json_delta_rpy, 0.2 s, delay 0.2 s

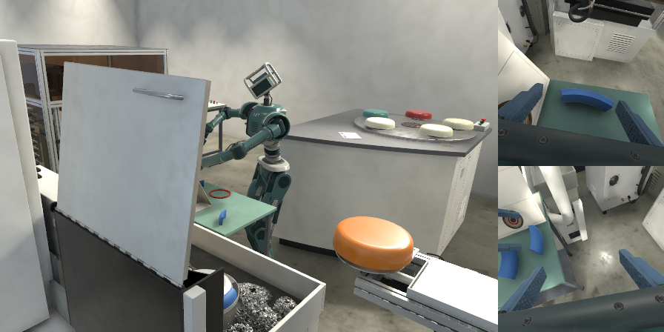R 485 -265 981, 67 22 -71, 34 -94 3, 110. L 593 -26 882, 38 -71 -59, -89 -45 -3, 110. Base. Camera 1010 2304 1747, -34 -89 -32, -94 34 3

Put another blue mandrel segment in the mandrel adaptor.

{"left": {"position": {"x": 0.3, "y": -7.8, "z": -0.9}, "rotation": {"roll": 2.6, "pitch": 1.8, "yaw": -0.7}}}
